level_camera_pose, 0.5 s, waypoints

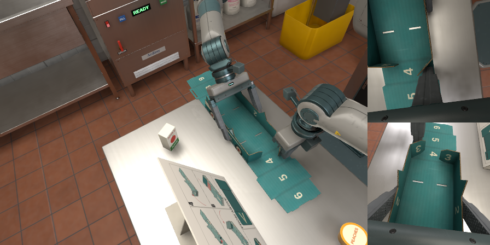R 103 675 464, 29 77 -57, -89 0 -45, 121. L 208 674 359, -6 99 13, 89 0 45, 0. Camera 692, -11 80 59, 99 14 0
R526669366529577443411500455121 L552669340494599513589500545000

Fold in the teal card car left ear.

R526669366529577443411500455115 L542668349493599513589500545000
